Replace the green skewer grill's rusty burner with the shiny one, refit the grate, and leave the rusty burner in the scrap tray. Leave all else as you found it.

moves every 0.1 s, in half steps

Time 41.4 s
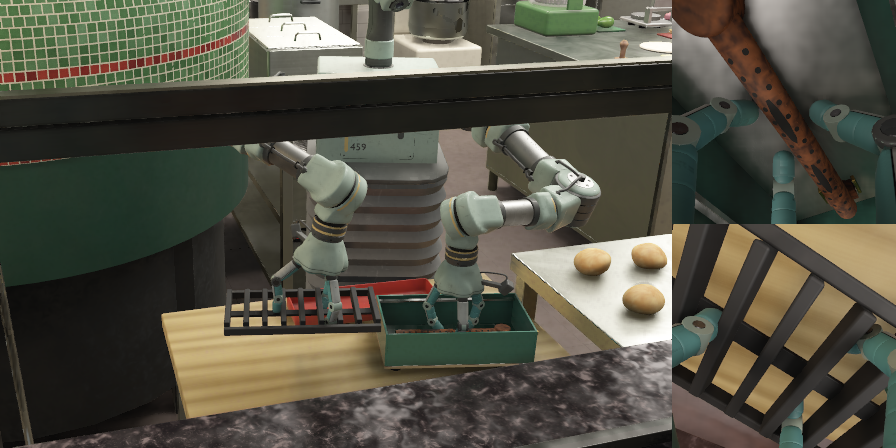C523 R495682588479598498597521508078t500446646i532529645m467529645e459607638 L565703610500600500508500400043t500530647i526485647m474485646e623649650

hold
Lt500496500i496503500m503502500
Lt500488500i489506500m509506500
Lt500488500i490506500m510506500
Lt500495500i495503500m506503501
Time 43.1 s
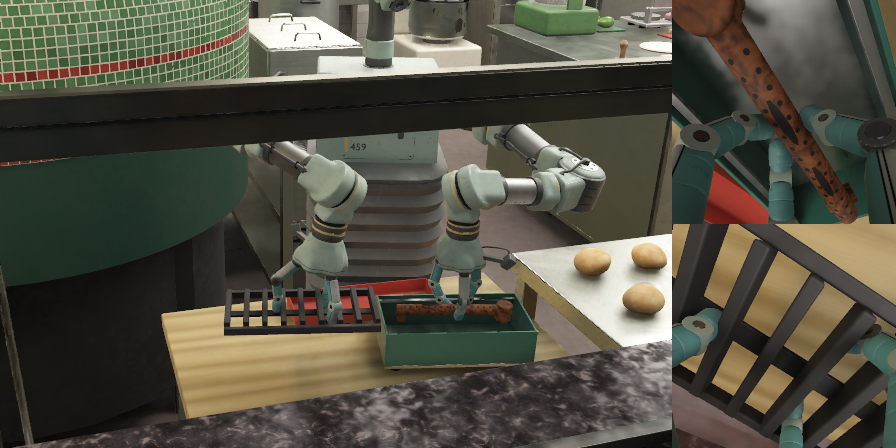C523 R495682587479598498597521508078t500446646i532529645m467529645e459607638 L564688611500600500508500400017t500521647i510490645m489490644e624639648

L454422567500492500500
L435456592500490500500
L424478601500490500500e460502482
L417492603500490500500e448508478
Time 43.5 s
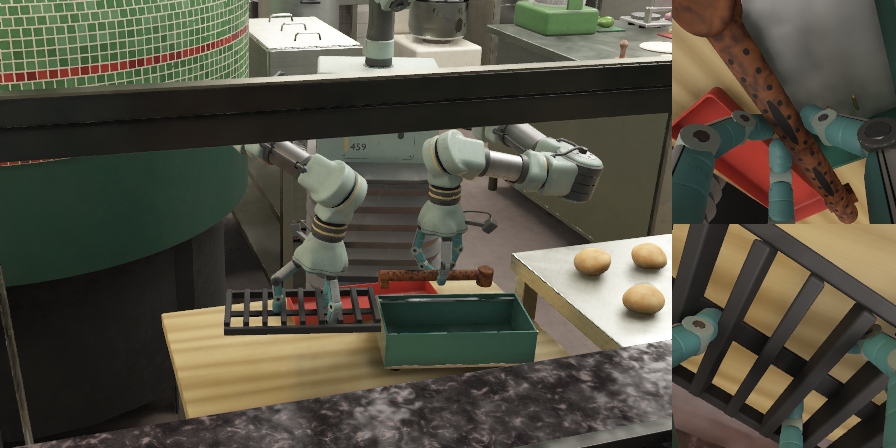C523 R495682588479598499597521509078t500446646i532529645m467529645e459607638 L555678624500600500513500401017t500521647i510490644m489490644e620634646

L412496599500490500500e437506475
L406498593500488500500e423506472
L402498585502488501500
R501488503498500499500 L397506579502486501500e398510476
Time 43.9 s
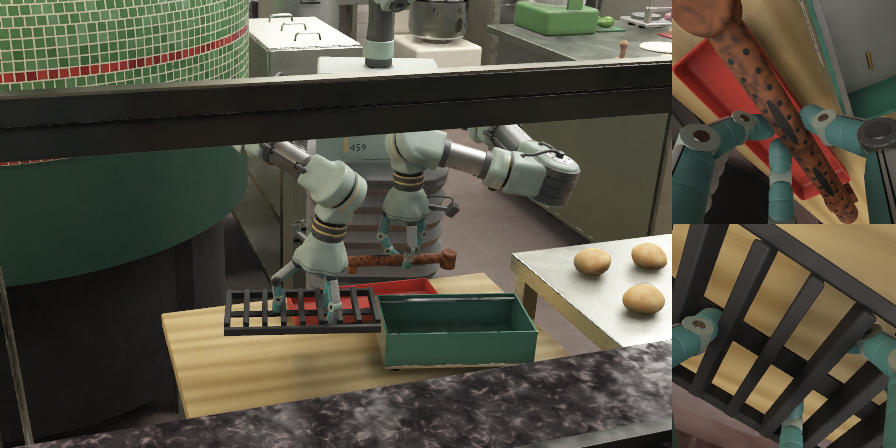C523 R495682588479598499597521509078t500446646i532529645m467529645e459607638 L539678640500600499519499402017t500521647i510490644m489490644e607635641

L400520572502488501500e398518483
L418550555500490500500
L445574538
L473578523
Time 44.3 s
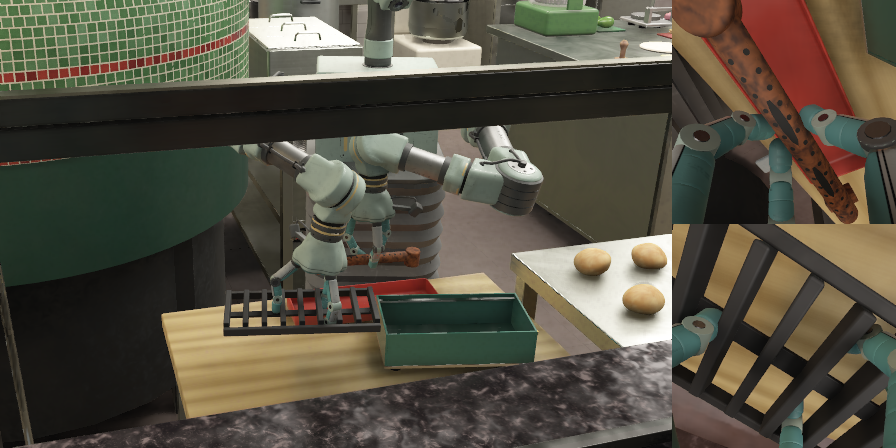C523 R495682587480598498598520508078t500446646i532529645m467529645e458607638 L524686650501600500525500403017t500521647i510490644m489490644e591640639

L492558512
L501530504e507518504
R503488505 L501512503e508504501
hold
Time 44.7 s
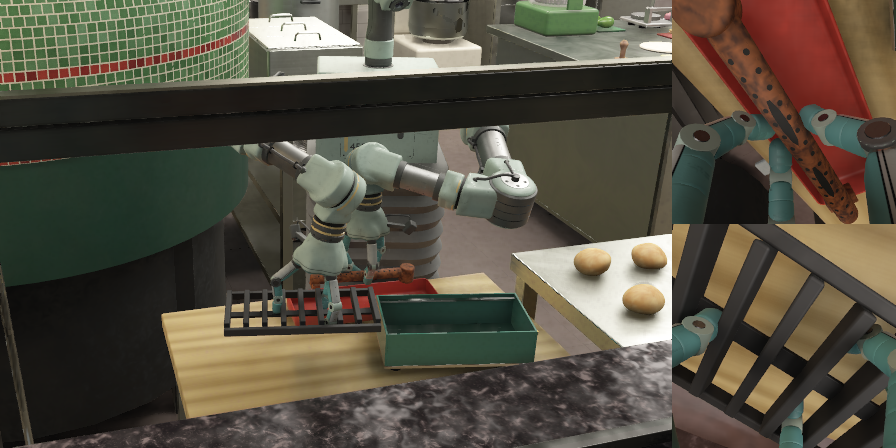C523 R495682587480598498598520508078t500446646i532529645m467529645e458607638 L523694651500600500526500403017t500521647i510490644m489490644e590645640

L501496503
hold
hold
hold
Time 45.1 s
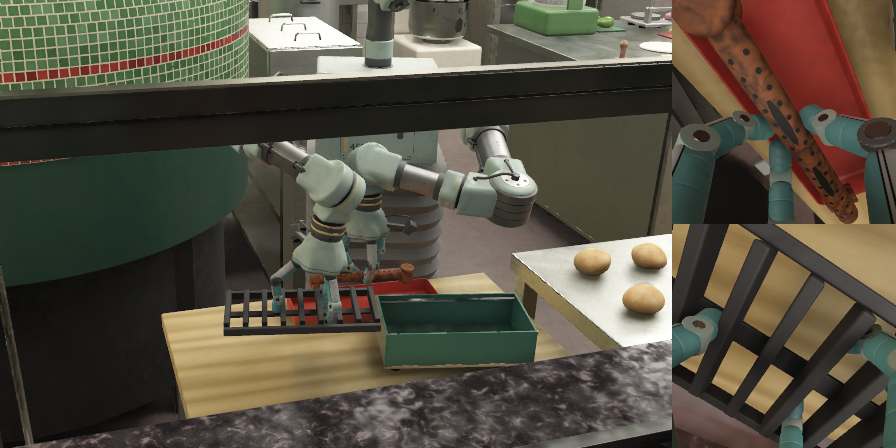C523 R495682587480598498598520508078t500446646i532529645m467529645e458607638 L522694651500600500526500403017t500521647i510490644m489490644e590645640

L501514503494500498500
L501532503489500496500e496504501
L501552503485500493500e490498499
L502556501484500492500e484496499
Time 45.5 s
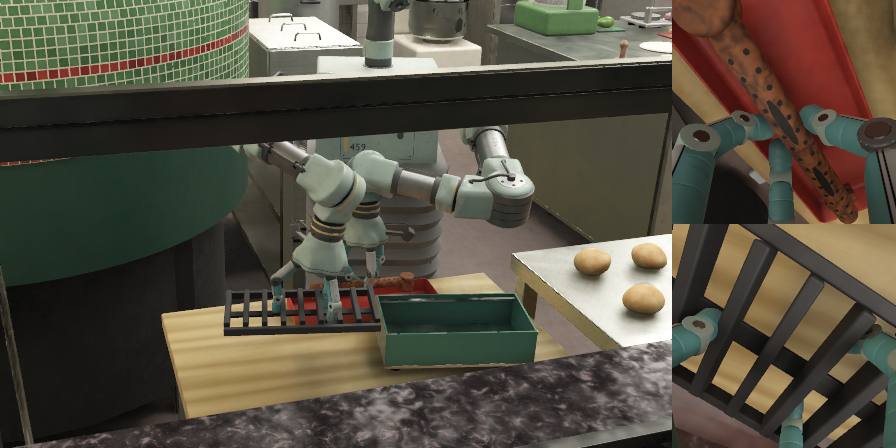C523 R495682587480598498598520508078t500446646i532529645m467529645e458607638 L523700651503600494526494404017t500521647i510490644m489490644e589645640

L502548501487500494500e488496498
L503534503t500489496i494507496m506506497e496502501
L503516503t500496499i498502499m502502499e502502501
Lt500501500i501500500m499500500
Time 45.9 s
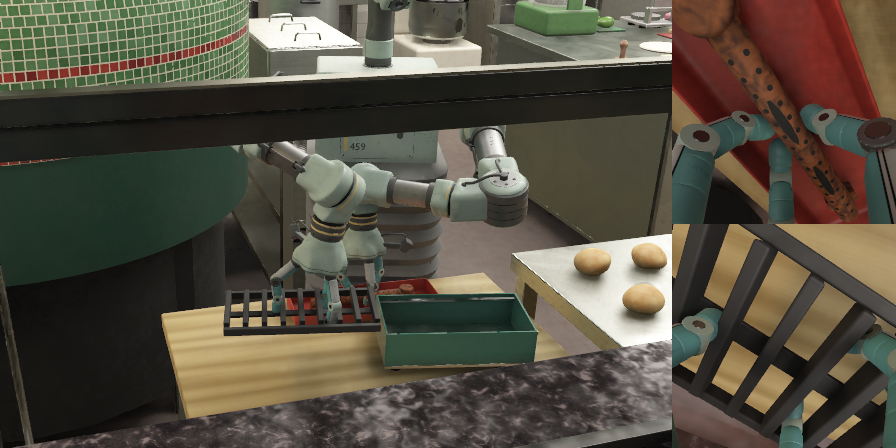C523 R495682587480598498598520508078t500446646i532529645m467529645e458607638 L523707651505599490525489404019t500522648i510490645m488490644e587645640

Lt500502500i502499500m498499500
Lt500503499i503499500m497499500
Lt500503499i504498500m496498500
Lt500507499i512496501m490496501
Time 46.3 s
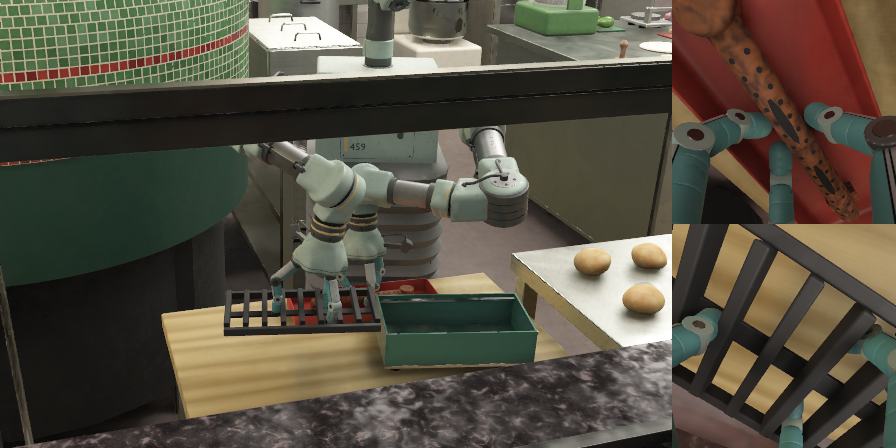C523 R495682587480598498598520508078t500446646i532529645m467529645e458607638 L523707651505599490525489404026t500526647i514488645m485488644e587645640

L501498503t500505500m491497502
Lt500502500i509498502m492498502
Li505499501
Lm497499501
Li502500500
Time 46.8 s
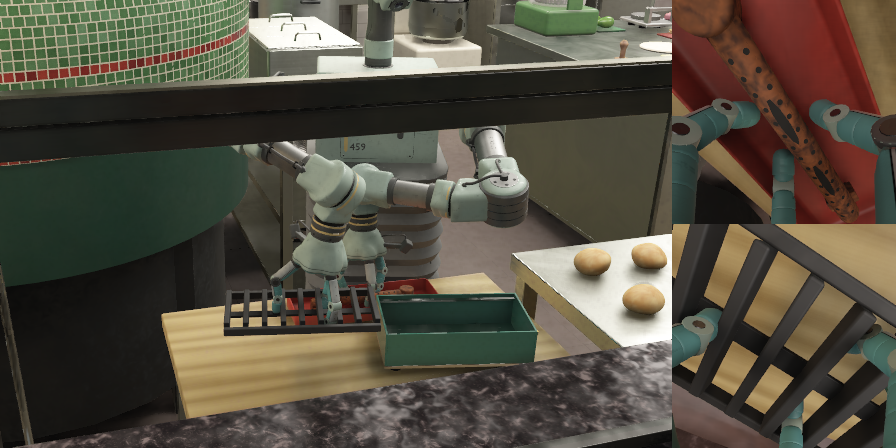C523 R495682587480598498598520508078t500446646i532529645m467529645e458607638 L523707651505599490525489404042t500530647i525485646m475485647e587645640

hold
hold
L501482503
L501464503
L501436503
